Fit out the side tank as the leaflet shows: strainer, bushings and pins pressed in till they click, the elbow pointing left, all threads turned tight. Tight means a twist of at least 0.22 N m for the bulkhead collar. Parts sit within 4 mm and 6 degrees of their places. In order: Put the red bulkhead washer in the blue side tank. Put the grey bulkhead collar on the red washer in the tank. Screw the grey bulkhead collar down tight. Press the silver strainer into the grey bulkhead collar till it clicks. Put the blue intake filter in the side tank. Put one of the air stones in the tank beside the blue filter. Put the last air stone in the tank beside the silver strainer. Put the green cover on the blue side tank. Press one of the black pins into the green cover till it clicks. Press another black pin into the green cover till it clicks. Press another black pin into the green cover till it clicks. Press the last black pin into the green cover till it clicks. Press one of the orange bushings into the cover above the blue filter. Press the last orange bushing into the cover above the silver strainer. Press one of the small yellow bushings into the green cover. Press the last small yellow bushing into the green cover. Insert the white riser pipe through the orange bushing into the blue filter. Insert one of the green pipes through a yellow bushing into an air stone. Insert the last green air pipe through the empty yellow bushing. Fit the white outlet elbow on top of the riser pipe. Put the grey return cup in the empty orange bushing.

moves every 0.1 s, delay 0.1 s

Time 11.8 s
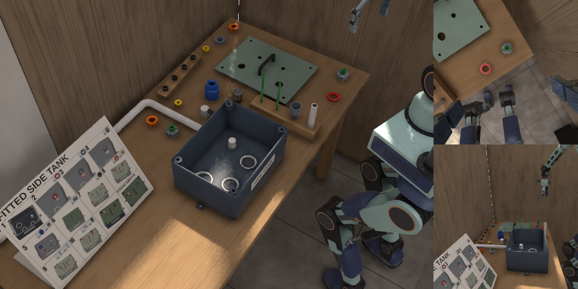C551 R626754586500600500580500560138e636635514

hold
B503500505
B512499518
B523498536
B533497551
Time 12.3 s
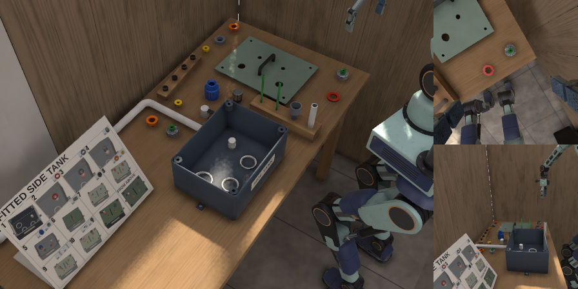C551 R621754587499600500577500563138e634635515

B539497561
B541497565
B539498561
B534498553
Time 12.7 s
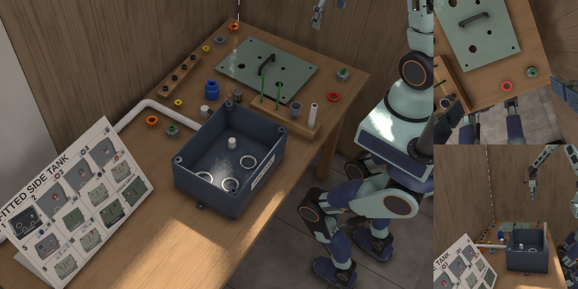C551 R590754593500600500565500576138e618635524

B525498541
B514499523
hold
hold
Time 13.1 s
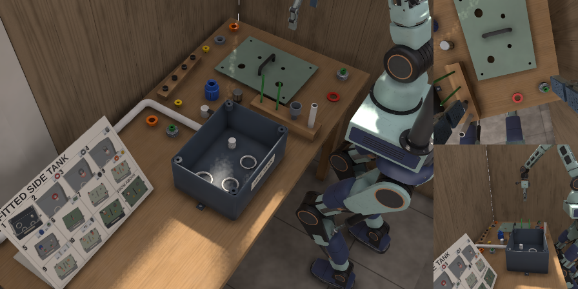C551 R573754593500600500556500583138e605635528

hold
hold
hold
R507511496500502500500
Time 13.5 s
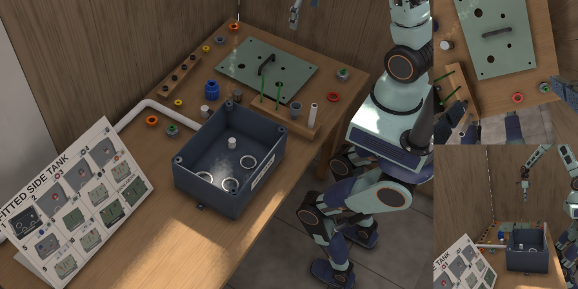C551 R574754593500600500557500582138e606635528

R514524492500503500460
R521535488500505500460
R524541486500506500460
R527545484500507500460
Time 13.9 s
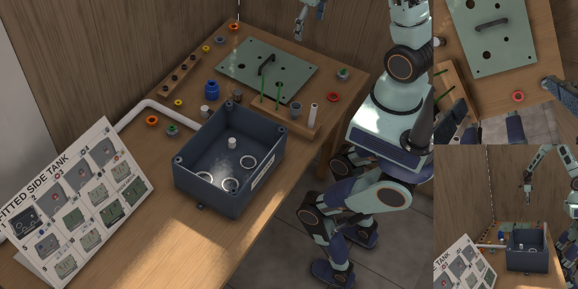C551 R582768589500600499562500578116e605637531

R527545484500507500460
R528546483500506500468
R528545484501506500500
R528546484501507500500
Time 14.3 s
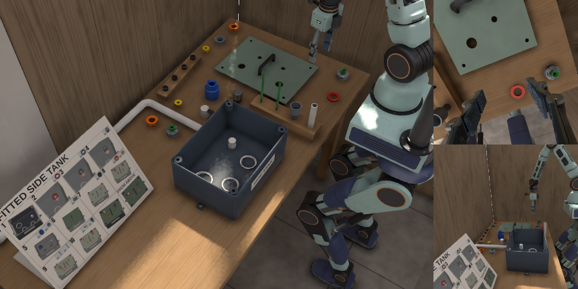C551 R594788582500600500570500572070e604641540

R527546484500507500500
R526544485500506500500
R525541486500506500500
R520532489500505500500
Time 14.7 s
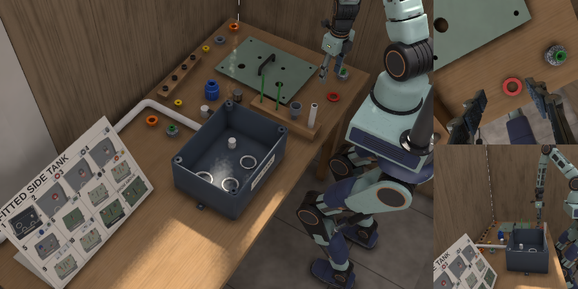C551 R605807575500600500576500565070e608652557

R514522492500503500500
R506510496
hold
R500500499
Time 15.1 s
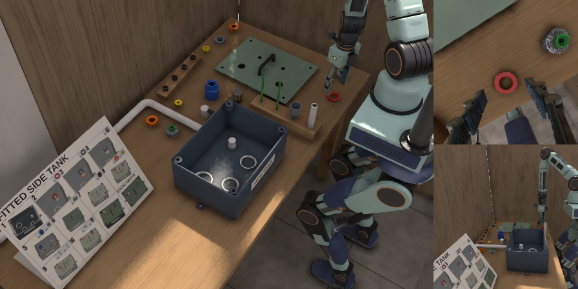C551 R609813573500600500578500562070e611656563

hold
R500501500500500500492
R500508500
R501515500
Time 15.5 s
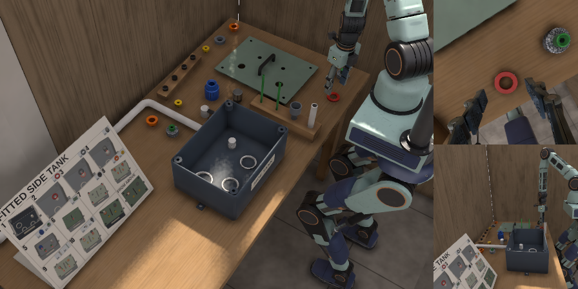C551 R609815573500600500578500562062e611657564

R501520500
R501520499500501500500
R500517499
R500512500
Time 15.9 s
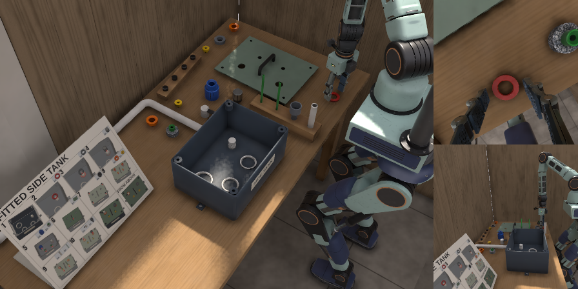C551 R609822573500600500579500562062e612663569

R500506500
hold
hold
R501500500500500500460
R501500500500500500460
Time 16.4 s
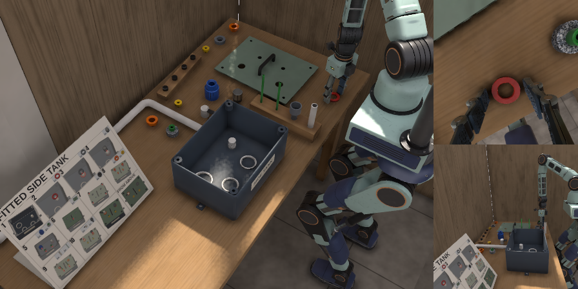C551 R609825573500600500579500562062e612667571

R500500500500500500460
R499500500500500500460
R500500500500500500490
R500500500500500500490
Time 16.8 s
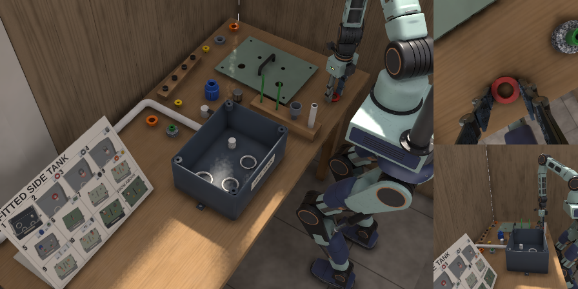C551 R609825573500600500579500562046e612667571

R500500500500500500490
hold
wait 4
R500488500
R500474500
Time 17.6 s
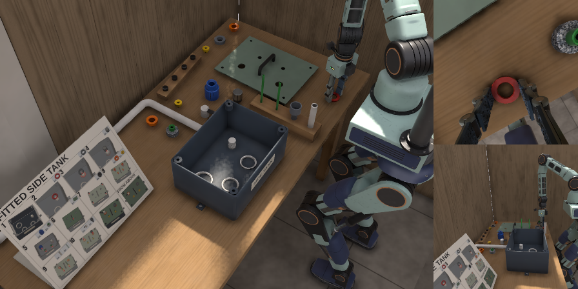C551 R609825573500600500579500562046e612667571

R499461499
R497453498500499500500
R491450495500498500500
R484452491499497500500
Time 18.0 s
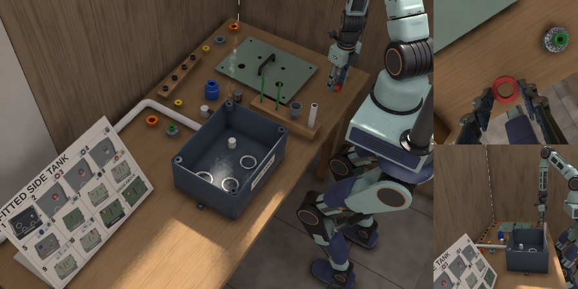C551 R608806572500600501578500563046e611648553

R476456486499496499500
R471461482499495499500
R466466478500494499500
R463470478500494500500
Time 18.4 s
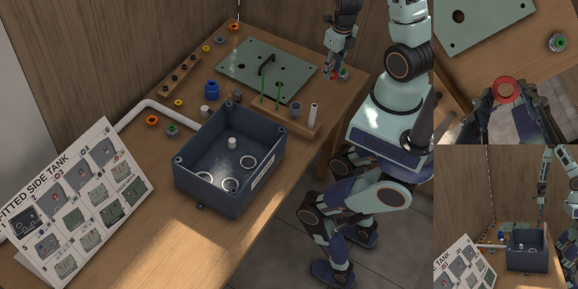C551 R599790567500600500575500567046e606638535

R460474476499493500500
R458478475499492500500
R457481475499492500500
R457484474499493501500
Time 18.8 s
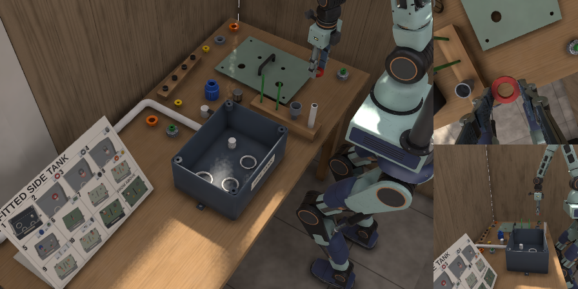C551 R583778557501600500567499574046e606632519

R456487474499492501500
R456490473499492500500
R455493472500492500500
R454495472500492501500
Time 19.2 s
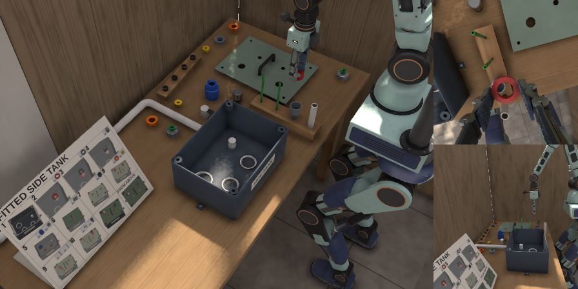C551 R564772545501600500558499581046e604632512

R455498473500492501500
R455501473499492501500
R454505472499492501500e473511492
R456508473499492501500
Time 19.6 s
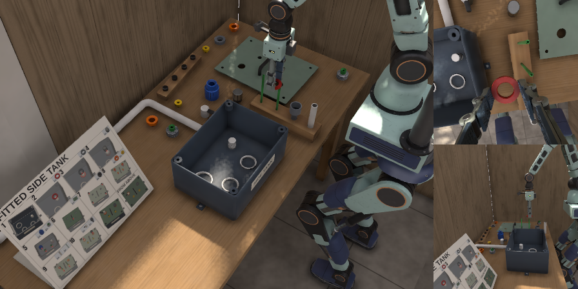C551 R542771532501600500547500588046e592636508

R456513473500492501500
R457518475500493501500
R461526477500493501500
R466532479500494501500
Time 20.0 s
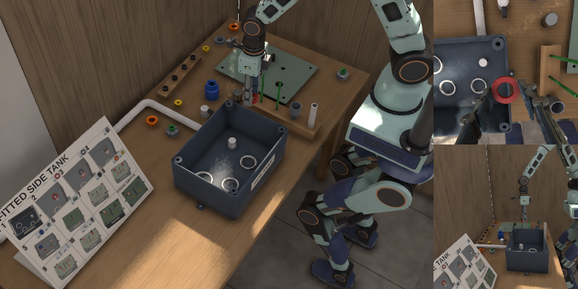C551 R525777522501600500538500593046e581641505

R474537484500495501500
R481539489500496501500
R490533494
R496524498
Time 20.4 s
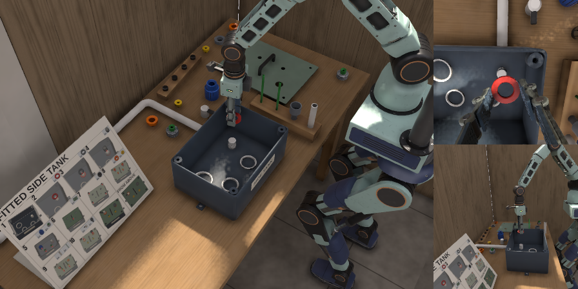C551 R513792514502600500530499595046e566653504

R499511500
hold
hold
hold
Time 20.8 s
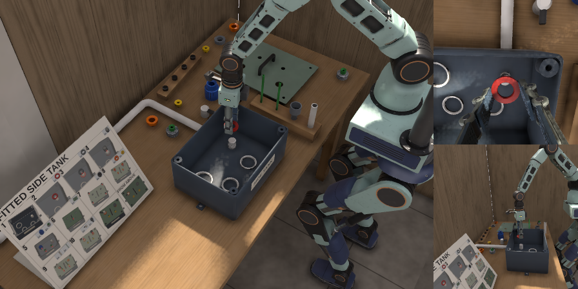C551 R512798514501600500530500595046e563657504

R502511499
R503523498
R503530498
R501529499
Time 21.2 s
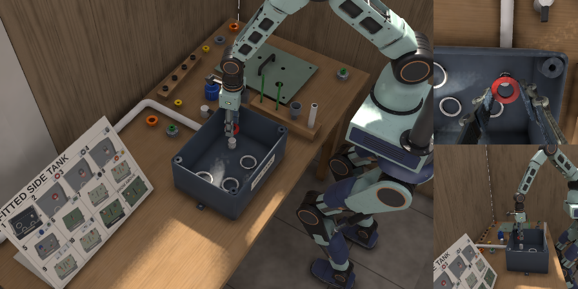C551 R513805513501600500530500595046e559662505

R501525500
R500518500
R500514499
R500511500
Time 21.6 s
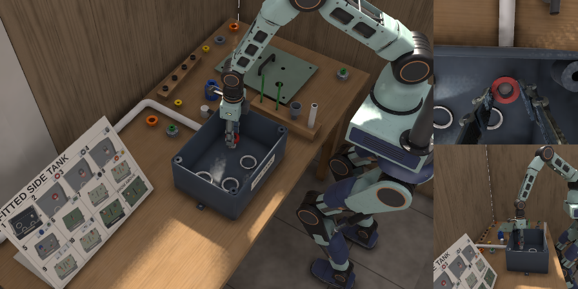C551 R513814513501600500530500595046e555667505

R500506500
R500502500
hold
hold
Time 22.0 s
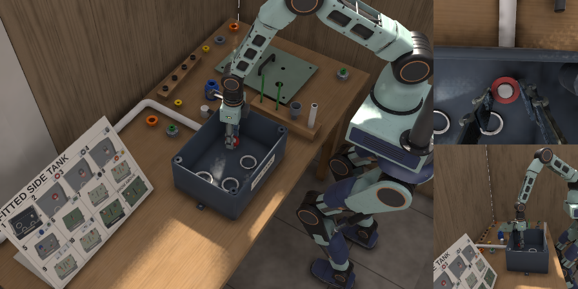C551 R513817513501600500530500595046e554670506

R501504500
R501509500
R500511500
R499510500
